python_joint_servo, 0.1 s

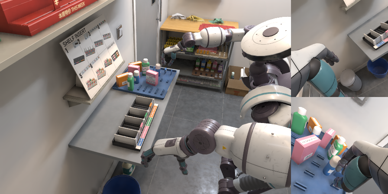R joints 135 88 -108 113 64 -47 37, 690 -511 120, 13 0 -99, 99 -1 13, 17, tips 21 40 153, 30 77 155, 5 77 155. L joints 78 129 -46 135 101 -42 21, 438 506 262, 0 0 -100, -100 0 0, 119, tips 22 14 152, 30 -130 154, 6 -130 154. Torso joints 393. Base. Camera 342 1014 972, 26 -75 -61, -95 -33 0
right.servo_j([2.349, 1.534, -1.887, 1.979, 1.125, -0.827, 0.640])
right.gripper.move(0.017)
right.move_thumb(0.021, 0.040, 0.153)
right.move_index(0.030, 0.077, 0.155)
right.move_middle(0.005, 0.077, 0.155)
left.servo_j([1.353, 2.248, -0.796, 2.359, 1.770, -0.740, 0.359])
left.gripper.move(0.119)
left.move_thumb(0.022, 0.014, 0.152)
left.move_index(0.030, -0.130, 0.154)
left.move_middle(0.006, -0.130, 0.154)
torso.move(0.393)
base.move(0.000, 0.000, 0.000)

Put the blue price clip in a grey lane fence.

right.servo_j([2.312, 1.528, -1.888, 1.903, 1.138, -0.760, 0.590])
